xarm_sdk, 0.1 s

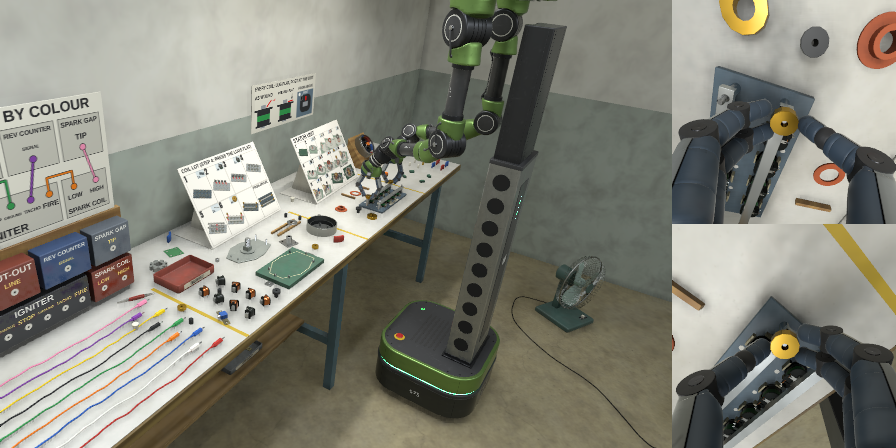R 429 -147 63, -1 -1 -100, -66 -75 1, 22, tips 0 -20 145, 12 20 146, -12 17 146. L 422 84 64, -1 -1 -100, 97 26 -1, 22, tips 0 21 144, 12 -19 147, -12 -16 146. Base. Camera -473 1907 914, 44 -78 -45, -84 -53 9
right.set_servo_cartesian([429.3, -146.7, 62.7, 179.2, 0.0, -41.6])
right.set_gripper_position(146)
right.move_thumb(0.0, -20.2, 145.0)
right.move_index(11.5, 20.3, 146.2)
right.move_middle(-11.5, 16.8, 146.0)
left.set_servo_cartesian([422.0, 83.8, 64.0, -179.6, 0.3, 104.8])
left.set_gripper_position(146)
left.move_thumb(0.0, 21.2, 143.8)
left.move_index(11.5, -19.3, 147.3)
left.move_middle(-11.5, -15.9, 146.2)
base.move(0.0, 0.0, 0.0)

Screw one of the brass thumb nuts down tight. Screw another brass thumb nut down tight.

right.set_servo_cartesian([430.0, -144.8, 62.9, 179.9, 0.1, -25.0])
right.set_gripper_position(235)
right.move_thumb(0.0, -27.6, 145.0)
right.move_index(11.5, 25.6, 146.2)
right.move_middle(-11.5, 25.3, 146.0)
left.set_servo_cartesian([422.2, 84.0, 63.9, -180.3, 0.4, 121.3])
left.set_gripper_position(246)
left.move_thumb(0.0, 29.2, 144.8)
left.move_index(11.5, -26.0, 146.8)
left.move_middle(-11.5, -26.5, 146.2)
base.move(0.1, 0.2, 0.0)
